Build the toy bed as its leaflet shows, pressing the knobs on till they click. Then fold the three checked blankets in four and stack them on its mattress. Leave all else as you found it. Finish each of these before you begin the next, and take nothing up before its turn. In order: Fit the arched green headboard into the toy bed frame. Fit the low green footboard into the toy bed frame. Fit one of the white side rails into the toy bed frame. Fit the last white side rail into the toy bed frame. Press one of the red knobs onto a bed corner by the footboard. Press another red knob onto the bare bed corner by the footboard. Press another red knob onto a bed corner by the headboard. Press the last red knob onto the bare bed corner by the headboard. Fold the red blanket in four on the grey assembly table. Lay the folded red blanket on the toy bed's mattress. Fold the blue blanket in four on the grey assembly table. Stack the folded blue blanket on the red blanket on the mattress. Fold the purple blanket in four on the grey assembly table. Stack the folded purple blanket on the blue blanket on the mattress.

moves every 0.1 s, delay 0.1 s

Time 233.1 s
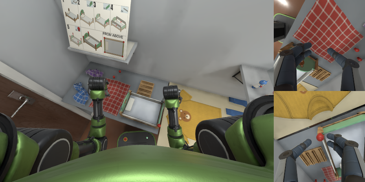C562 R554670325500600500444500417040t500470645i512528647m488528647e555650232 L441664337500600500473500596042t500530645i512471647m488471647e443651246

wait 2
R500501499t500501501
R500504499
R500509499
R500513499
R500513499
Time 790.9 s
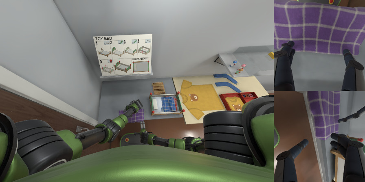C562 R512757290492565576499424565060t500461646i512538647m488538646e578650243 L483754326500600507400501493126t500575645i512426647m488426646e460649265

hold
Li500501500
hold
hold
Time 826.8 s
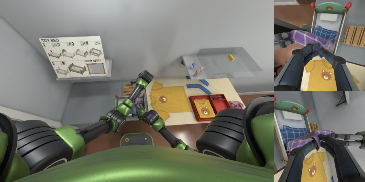C562 R500694319462548579512418556000t500492646i512505647m488506648e580647220 L502693348476592468486529595000t500504647i512493648m488492647e469644277

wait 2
R498501498 L498502499
R496504498 L496504499
R493507499 L493507499
R491510499 L490510499
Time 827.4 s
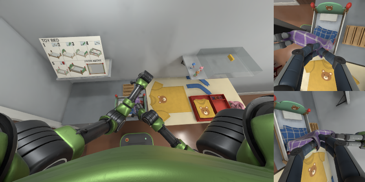C562 R500694319463548579512418556000t500492646i512505647m488506648e580647220 L501693348476592468486529595000t500504647i512493648m488492647e469644277

R489513499 L488512499
R488514499 L487514500
R488516500 L486516500
R488516500 L486517500
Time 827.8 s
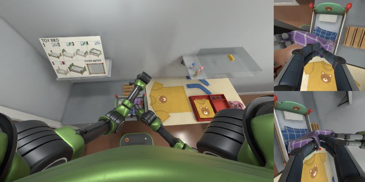C562 R497698319463548579512418556000t500492646i512505647m488506648e580648223 L498697348476592468486530594000t500504647i512493648m488492647e467645276

R489517500 L487517499
R489518499 L487517500
R488517499 L488517500
R489518499500500499500 L487517500501500499500
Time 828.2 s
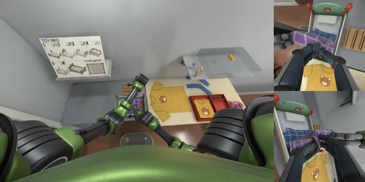C562 R494703319463548579512418555000t500492646i512505647m488506648e579649226 L494702348476592468486530594000t500504647i512493648m488492647e466646275

R489518500500500498500 L488518500501500498500
R488517500501501497500 L487518500
R489517500501502497500 L487518500501500497500
R489517499501502496500 L488517500
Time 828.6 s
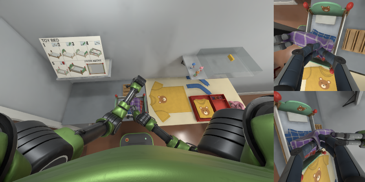C562 R490709319464548580511417555000t500492646i512505647m488506648e577651230 L491708348477592468486529595000t500504647i512493648m488492647e464647274

R490516499 L489515500502501497500
R491514499501501497500 L491513499
R493511499501501497500 L492511499501500498500
R494508499 L494508499501500498500
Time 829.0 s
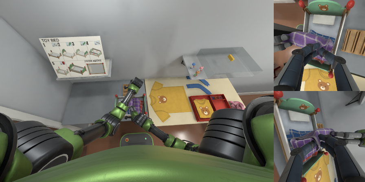C562 R487714320467549581509416554000t500492646i512505647m488506648e575652233 L487713349479593469488528595000t500504647i512493648m488492647e461648272

hold
hold
hold
hold
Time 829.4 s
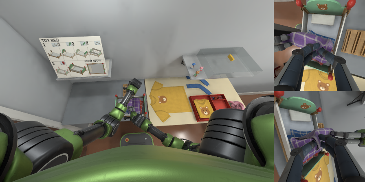C562 R486716320468549581508416554000t500492646i512505647m488506648e573652235 L486715349481594470488528595000t500504647i512493648m488492647e460649272

hold
R500502499500501499500 L499502499
R500504499500501498500 L499505499500500499500
R499508499501502496500 L499508500501500497500
R500511499501503495500 L499511500502500496500
R502513499502503494500 L502512500502500495500
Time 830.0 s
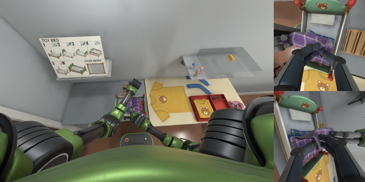C562 R486717320470549582507416554000t500492646i512505647m488506648e572653236 L486716349482594470488528595000t500504647i512493648m488492647e460649272

R506513500502504494500 L506513499502500495500
R510511500501503494500 L510512500501500495500
R513510500501503495500 L513511500501500496500
R515509500501503495500 L515510500501500496500
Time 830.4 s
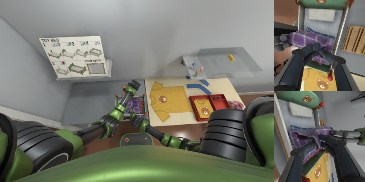C562 R488721320476550583503415552000t500492646i512505647m488506648e571653238 L488720349487595472490527596000t500504647i512493648m488492647e460649271

R516509499501503496500 L516509500501501496500
R516508499502503496500 L516509500501501496500
R516508499 L516508500502501496500
R515509500502502497500 L515509500
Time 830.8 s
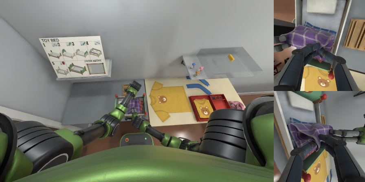C562 R492724320481550585501414551000t500492646i512505647m488506648e571653237 L492724349490596473491527596000t500504647i512493648m488492647e461648272

R515509500 L515510500502500497500
R515510500 L514511500
R515510499 L513512500
R513510499 L512511499
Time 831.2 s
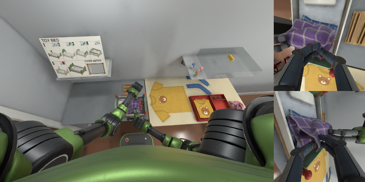C562 R497727321483549586500413549000t500492646i512505647m488506648e573653236 L497727350493596474493525596000t500504647i512493648m488492647e462648273

R511509499 L510509500
R508507499 L508507500
R506505500 L505506499
L503503499
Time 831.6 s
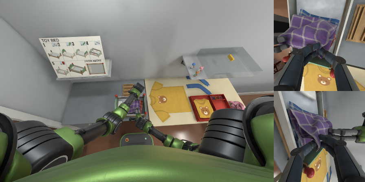C562 R501730321484549586500413549000t500492646i512505647m488506648e573652235 L500730350494596474492525596000t500504647i512493648m488492647e464647275

R502501499
hold
hold
hold
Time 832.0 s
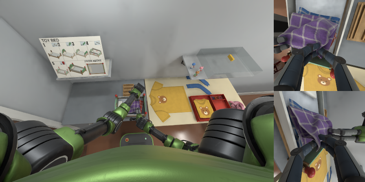C562 R502731321483549586500413549000t500492646i512505647m488506648e573652234 L501731350494596474493525597000t500504647i512493648m488492647e465646276

R503500499 L503502499
R505501498 L505504499
R507501498 L507505499
R508501498 L507505499
R506500498 L505503499500500500500
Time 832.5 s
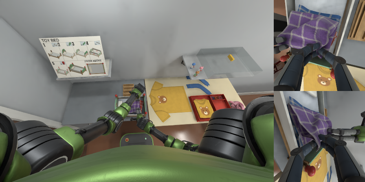C562 R503731321484549586500413550000t500492646i512505647m488506648e574652233 L503732350494596474492525596000t500504647i512493648m488492647e466646276

hold
hold
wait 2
R499498498t500516492i500490494m500488493
R499497497t500505496i500499497m500498496
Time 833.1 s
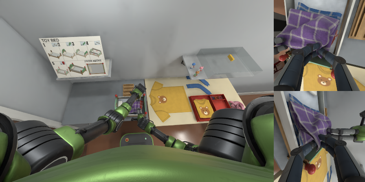C562 R505731321484549586500413549000t500492646i512505647m488506648e575652232 L504733350494596474492525596000t500504647i512493648m488492647e467645277

R500496494t500493499i500509499m500509499
R500496491t500488500i500512500m500512500
R501497488t500486501i500512500m500513500
R501497486t500492501i500508501m500508501
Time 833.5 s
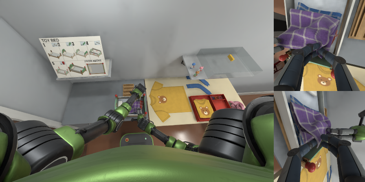C562 R505730319483549586500413549012t500485645i512514646m488514647e576651232 L504733350494596474492525596000t500504647i512493648m488492647e467645277

R501497484t500497500i500503500m500503500
R500497484
R500497484t500501500
R500497484
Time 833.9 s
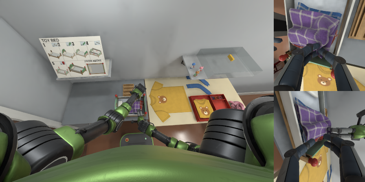C562 R505729315483549586500413549022t500480645i512519646m488519647e579651232 L504733350494596474492525596000t500504647i512493648m488492647e467645277

R501497484
R500497484
R500497486
R500497487
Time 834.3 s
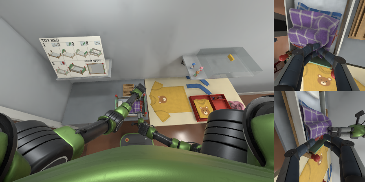C562 R505729310484549586500413549021t500481646i512519646m488519647e582650233 L504733350494596474492525596000t500504647i512493648m488492647e467645277

R500498490
R500499492
R500499495
hold
